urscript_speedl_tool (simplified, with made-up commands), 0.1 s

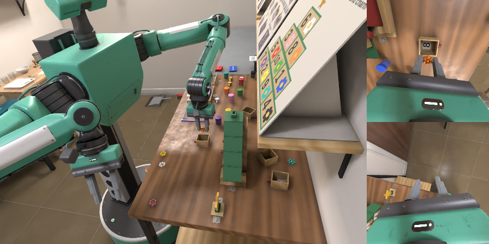R -254 451 339, 7 91 -42, -99 1 -15, 40. L -3 627 784, 0 100 0, -93 0 36, 27. Base. Camera 697, -9 59 80, 99 14 0

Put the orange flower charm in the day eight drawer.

right: speedl(in_tool([0.002, 0.003, 0.002, 0.00, 0.00, 0.00]), a=5)
right: rq_move(163)
left: speedl(in_tool([0.062, 0.003, 0.023, 0.00, 0.03, -0.30]), a=5)
left: rq_move(255)
set_base([0.000, 0.000, 0.00])
